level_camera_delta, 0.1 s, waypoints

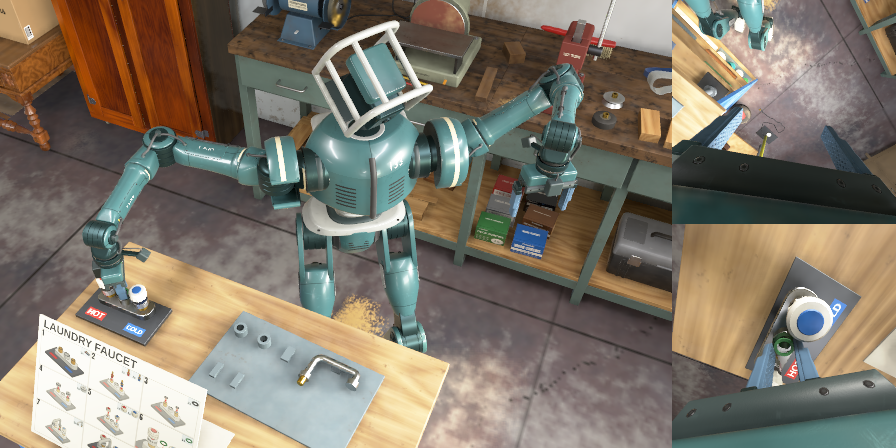R -554 1304 1020, 0 100 1, 26 1 -97, 27. L 460 1060 1064, 0 100 0, 98 0 18, 110. Base. Camera 1384, -1 72 69, 100 1 0

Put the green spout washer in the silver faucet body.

R500510500500500500473 L500500500 B500501500
